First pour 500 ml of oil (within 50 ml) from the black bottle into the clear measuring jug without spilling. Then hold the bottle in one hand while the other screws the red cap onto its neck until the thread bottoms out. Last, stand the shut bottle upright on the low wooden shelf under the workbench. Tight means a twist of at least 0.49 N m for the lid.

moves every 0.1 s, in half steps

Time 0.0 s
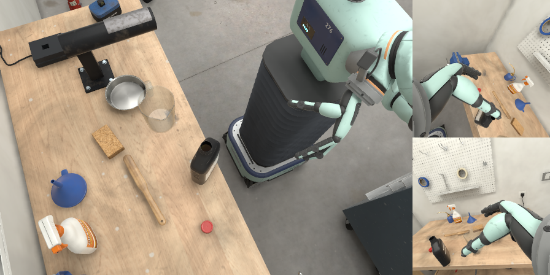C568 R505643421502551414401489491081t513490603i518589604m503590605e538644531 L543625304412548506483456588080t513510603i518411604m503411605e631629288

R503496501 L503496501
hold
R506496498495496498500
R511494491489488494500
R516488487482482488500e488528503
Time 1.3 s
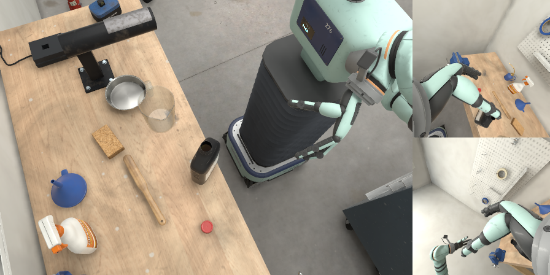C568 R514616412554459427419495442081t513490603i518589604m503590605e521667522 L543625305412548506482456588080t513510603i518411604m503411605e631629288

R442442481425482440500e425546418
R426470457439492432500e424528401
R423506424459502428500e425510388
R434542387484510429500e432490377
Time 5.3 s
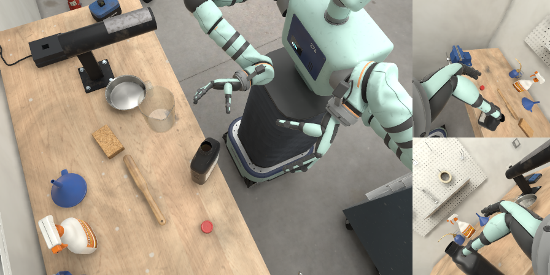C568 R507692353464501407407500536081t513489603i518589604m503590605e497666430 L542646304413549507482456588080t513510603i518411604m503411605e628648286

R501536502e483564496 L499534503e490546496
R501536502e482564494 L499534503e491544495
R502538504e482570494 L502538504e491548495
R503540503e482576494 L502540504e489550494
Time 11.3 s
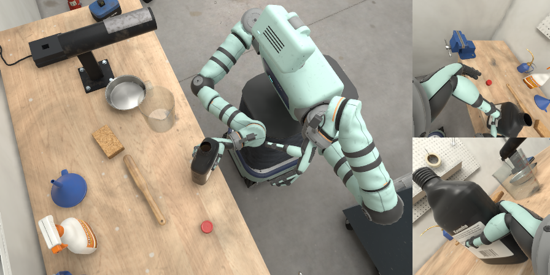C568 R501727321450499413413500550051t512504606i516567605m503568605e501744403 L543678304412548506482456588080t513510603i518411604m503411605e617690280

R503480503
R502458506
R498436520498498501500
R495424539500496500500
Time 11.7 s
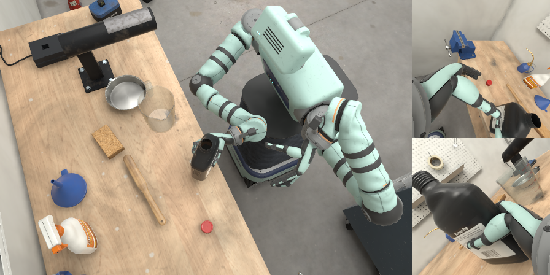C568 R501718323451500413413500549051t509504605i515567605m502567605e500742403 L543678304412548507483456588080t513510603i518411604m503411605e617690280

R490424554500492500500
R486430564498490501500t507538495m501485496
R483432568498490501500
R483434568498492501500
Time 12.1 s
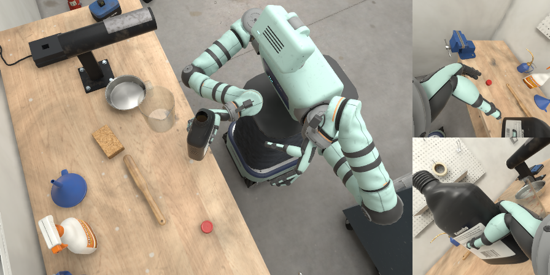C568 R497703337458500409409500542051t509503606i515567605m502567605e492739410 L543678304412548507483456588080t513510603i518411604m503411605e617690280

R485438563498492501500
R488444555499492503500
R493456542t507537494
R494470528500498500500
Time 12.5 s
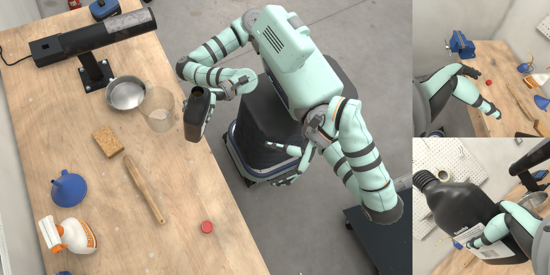C568 R495693347463499407407499537051t510503606i515567605m502567605e487736416 L543678304412548506483456588080t513510603i518411604m503411605e617690280

R497484514
hold
hold
hold
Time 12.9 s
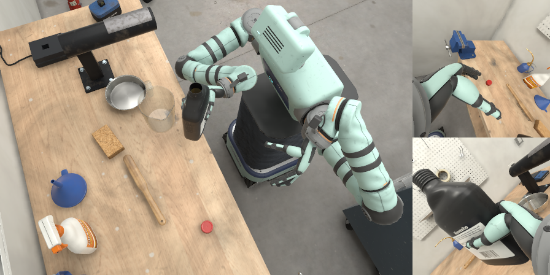C568 R494693348463499407407499537051t511503605i515566605m502567605e486735417 L543678304412548506482456588080t513510603i518411604m503411605e617690280

L502492506
Re495488513 L502490506
L502486506
Re495480519 L504482505e500488500
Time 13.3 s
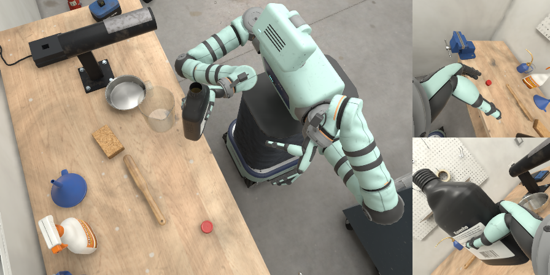C568 R494693348463499407407499537051t511503605i515566605m502567605e486734418 L543676304412548507483456588080t513510603i518411604m503411605e616689280

R502498504e497478523 L503480503e507484501
Re498474527 L504476505e510476502
Re498474527 L503474507e508476503
Re501470528 L502472506e508472503
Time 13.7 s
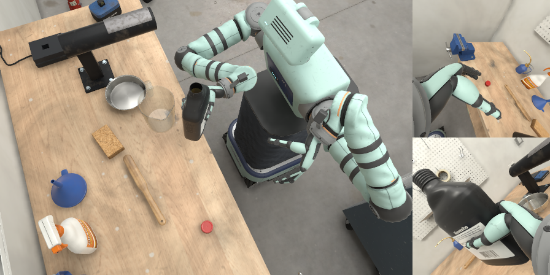C568 R494693348463499407407499537051t511503605i515566605m502567605e486729423 L543672304412548507483456588080t513510603i518411604m503411605e619684281

Re501466530 L502470504499500503500e510470502
Re504462531 L502466504e510466504
Re504462531 L504464505e509462505
R502496504501500497500e506460530 L502462506e508460503
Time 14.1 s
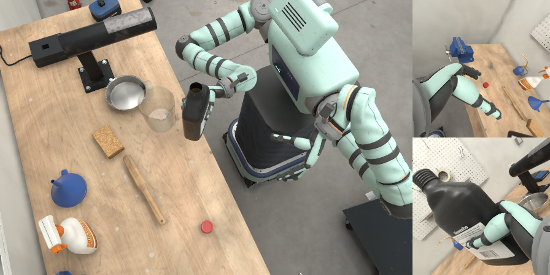C568 R494693348463499407407499537051t511503605i515566605m502567605e487722429 L544665304412547506483456588080t513510603i518411604m503411605e622677282

Re508458529 L502462504e508458503
Re510456528 L502460504e508456503
Re509454527 L502456506e506454504
Re510456524 L502456504e504454505
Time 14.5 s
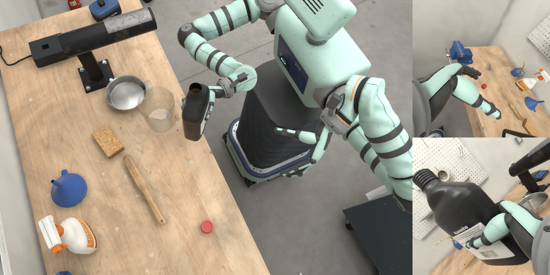C568 R494693348463499407407500537051t511503605i515566605m502567605e489712435 L544656305412547506483456588080t513510603i518411604m503411605e624667283

Re511456521 L502456504e503456503
Re513456521 L502454504e501456502
Re514456518 L502452504e503454503
Rt506537495i502472492m501486497e513456516 L502452504e503454503
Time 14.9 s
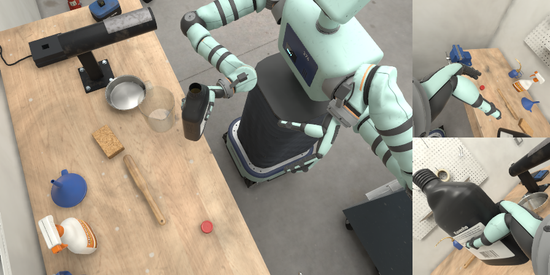C568 R494693348463500407407500537051t511503605i515566605m502567605e492703439 L544646304412547506483456588080t513510603i518411604m503411605e625656284

Re512458514 L502452504e502456504
Re514462512 L502452504e499456503
Re513462510 L502452504e499456503
Re514462507 L502454504e502458504
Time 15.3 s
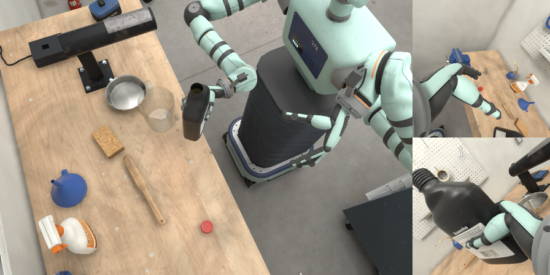C568 R494693348463500407407500537051t511503605i518566605m503567605e496695441 L543636304412547506483456588080t513510603i518411604m503411605e626646285

R504494505e514464507 L502458504e503458503
Re513464505 L502458506e503458503
Re513464505 L502458506e502458504
Re514466503 L503458503e501458502
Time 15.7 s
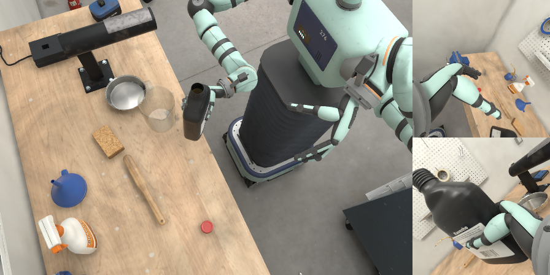C568 R494693348463500407407500537051t511503605i518566605m503567605e499687443 L543627304412547506483456588080t513510603i518411604m503411605e627637286

Rt507536495e514464503 L502458504e503458503
R502492504e513464501 L502460504500500500500e503458503
Re513468501 L502460504e503458503
Re513468499 L502462504e503460503
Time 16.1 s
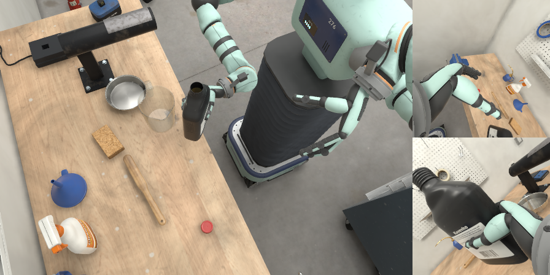C568 R494693348463500407407500537051t512503606i518566605m503567605e502680443 L543619304412547506483456588080t513510603i518411604m503411605e628627287

R502494504500500500500e513470499 L502466504e505462502
Re512474497 L502468504e503466501
Re510478498 L503470503e501470502
R502494506e508482499 L503474503e500476500
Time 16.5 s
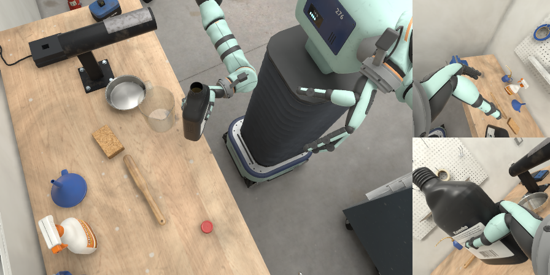C568 R494693348463500407407500537051t512503606i518566605m503567605e505675443 L543613304412547506483456588080t513510603i518411604m503411605e629620287

Re506484498 L502474506500500500500e498478501
R503492503e506486498 L502478506e498480501
Re505490496 L502480504e498484501
R502490504 L502484504e498488501
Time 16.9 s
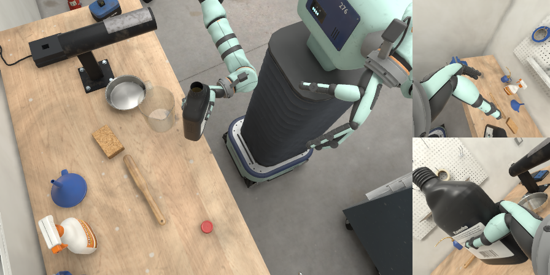C568 R494693348463500407407500537051t512503606i518566605m503567605e507672443 L543609304412547506483456588080t513510603i518411604m503411605e630615287

L504488505e498492501
L504490505e500496500
Le498498501
hold
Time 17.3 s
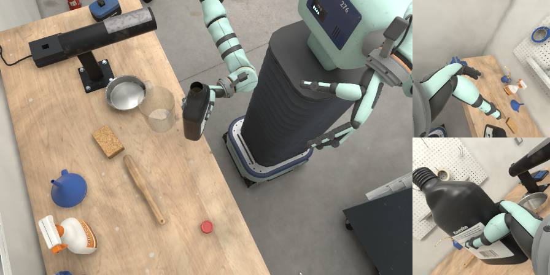C568 R494693348463500407407500537051t512503606i518566605m503567605e507671443 L543609304412547506483456588080t513510603i518411604m503411605e630614287

hold
hold
R502496506498500494500
R503500507495498487500
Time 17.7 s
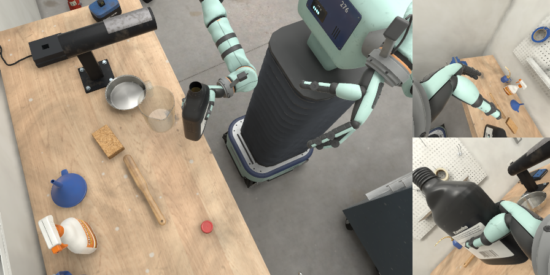C568 R494693348464500407407503536051t512503606i518566605m503567605e507671443 L543609304412547506483456588080t513510603i518411604m503411605e630614287

R505502511493498479500
R505504513493498473500
R505508513492498471500
R504510514491498469500
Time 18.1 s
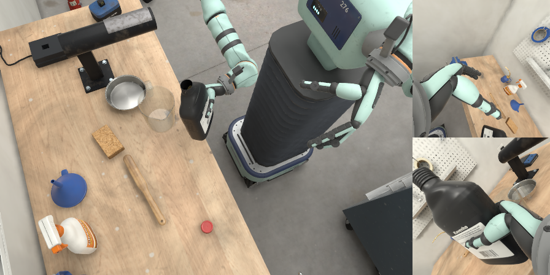C568 R495696350465502406409525534051t512503606i518566605m503567606e506672446 L543609304412547506483456588080t513510603i518411604m503411605e630614287

R504510514490498470500
R504508514490498470500
R504508514491498469500
R504510514491498469500
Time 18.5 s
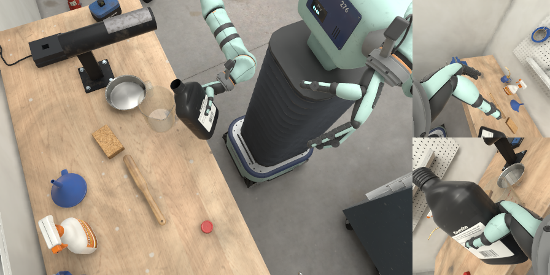C568 R495700352467504406418548530051t512503606i518566605m503567606e505673451 L543609304412547507483456588080t513510603i518411604m503411605e630614287

R504510514491498469500
R505510513491498467500
R504508514491498467500t507537494i498473492m501487497
R504508514491498469500
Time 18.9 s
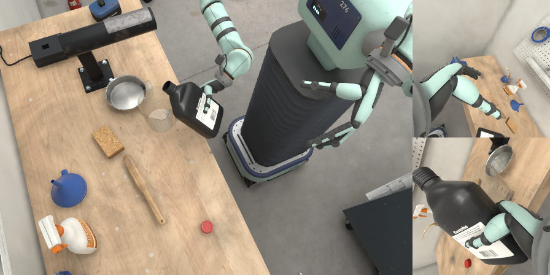C568 R496704355470506405432569525051t513503606i516567605m503567606e504673456 L543609304412547506483456588080t513510603i518411604m503411605e630614287

R504510516491498469500
R506510515491498469500
R504510514491498469500
R504510514491498469500
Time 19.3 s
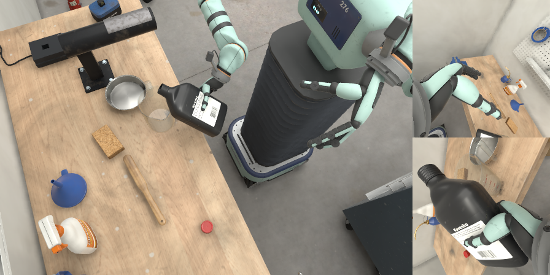C568 R496708357473506404451585520051t515504606i515567605m503567606e504672461 L543609304412547506483456588080t513510603i518411604m503411605e630614287

R505504511492498471500t503536494
R506498508493498473500t501542490i502471491m501485495
R505492507493500479500
R506488504495500483500
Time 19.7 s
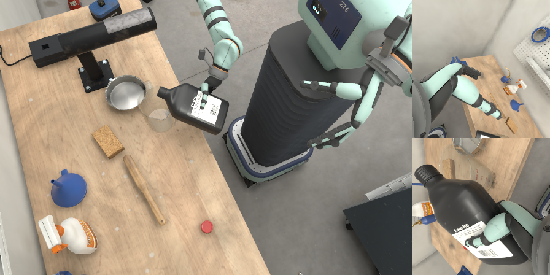C568 R497708358474507404468593515051t513505606i517568605m503568605e503671465 L543609304412547506483456588080t513510603i518411604m503411605e630614287

R507486501496498484500
R507484501496500484500
R505482502496500486500
R503482503497500488500
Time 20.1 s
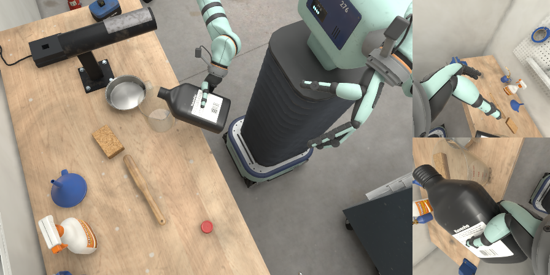C568 R498706358476507403478597512051t512505605i517568605m503569605e502668466 L543609304412547506483456588080t513510603i518411604m503411605e630614287

R503484503498500490500
R503486503498500490500
R503486503496500491500
R503484503496500491500
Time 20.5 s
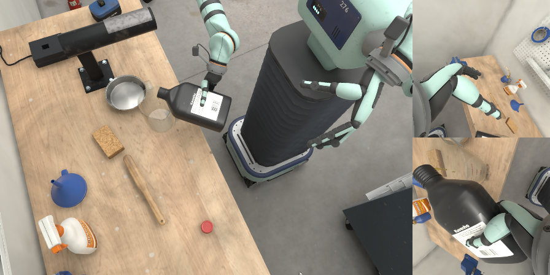C568 R498704358476507403486598510051t512505605i517568605m503569605e501666467 L543609304412547506483456588080t513510603i518411604m503411605e630614287

R503484503498498490500
R503486503499498492500
R502490504498500496500
hold
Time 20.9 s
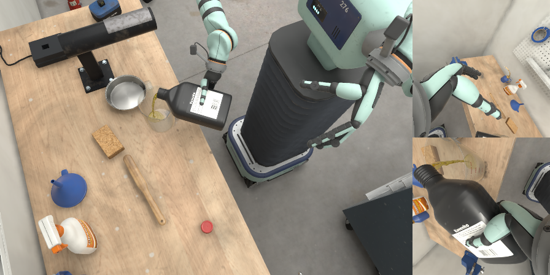C568 R499703358477507403491599509051t513505605i517568605m503569605e501664468 L543609304412547506483456588080t513510603i518411604m503411605e630614287

hold
hold
hold
hold
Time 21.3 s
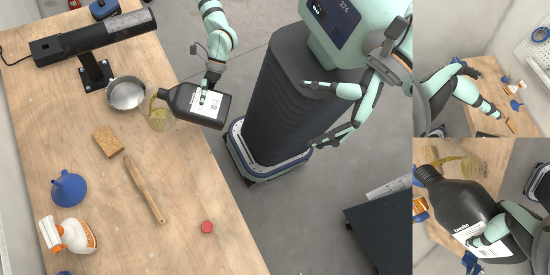C568 R498703358477507403491599509051t513505605i517568605m503569605e501664468 L543609304412547506483456588080t513510603i518411604m503411605e630614287

hold
R502492504499500498500
R502490504498500496500
R503490501498500496500
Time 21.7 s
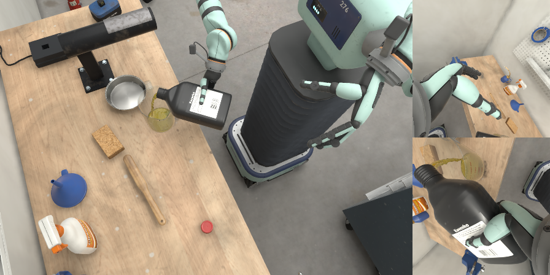C568 R498702358477507403493599509051t513505605i517568605m503569605e501664468 L543609304412547506483456588080t513510603i518411604m503411605e630614287

R503490501498500496500
R503490503498500496500
R502490504
R502490504499500498500
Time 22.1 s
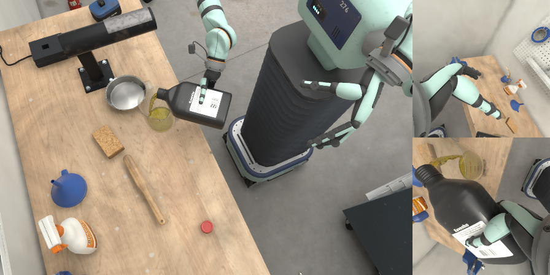C568 R498701358477507403495600508051t513505605i517568605m503569605e500663468 L543609304412547506483456588080t513510603i518411604m503411605e630614287

R502490504500500496500
R502490504
R501492502499500498500
hold
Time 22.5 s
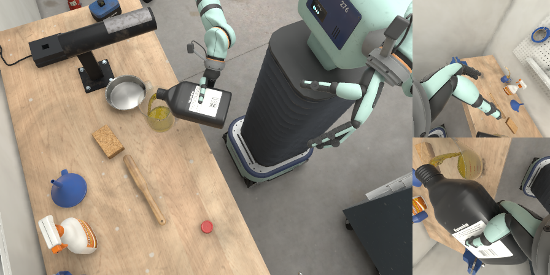C568 R498701358477507403498600508051t514505606i517568605m503568605e500662468 L543609304412547506483456588080t513510603i518411604m503411605e630614287

R503494503
hold
hold
hold
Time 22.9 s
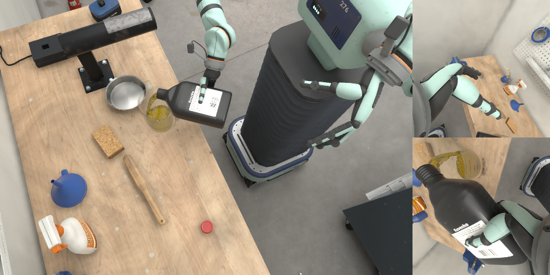C568 R499701358477507403498600508051t514505606i517568605m503568605e500662468 L543609304412547506483456588080t513510603i518411604m503411605e630614287

hold
hold
R502494504
hold
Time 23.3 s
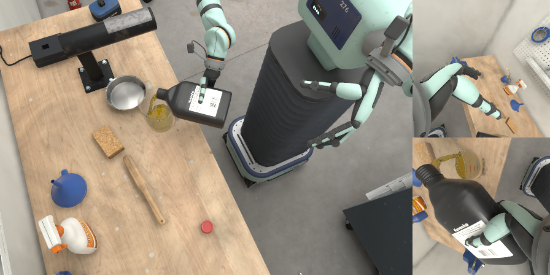C568 R498701358477507403498600508051t514505606i517568605m503568605e500662468 L543609304412547506483456588080t513510603i518411604m503411605e630614287

R502492504499500498500
hold
hold
R503494501
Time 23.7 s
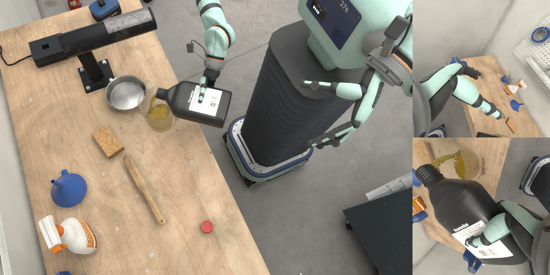C568 R498700358477507403499600508051t514505606i517568605m503568605e500662469 L543609304412547506483456588080t513510603i518411604m503411605e630614287

R503494501499500498500
R502494504
hold
R502494504
